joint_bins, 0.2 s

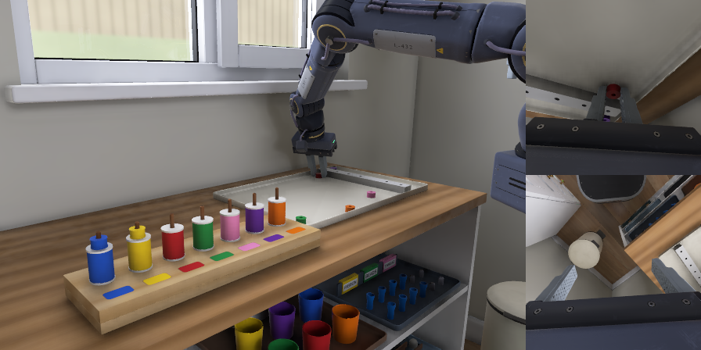R joints -45 27 -9 102 -13 64 43, 377 -10 292, 0 0 -100, 0 100 0, 110. L joints 45 66 31 60 -32 41 -52, 626 416 21, 35 -24 -91, 56 83 0, 20. Torso joints 541. Base. Camera -527 665 289, 97 -8 -23, -8 -100 0

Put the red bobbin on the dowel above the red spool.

128 128 128 128 128 128 128 255 132 113 126 144 130 123 138 37 128 128 128 128
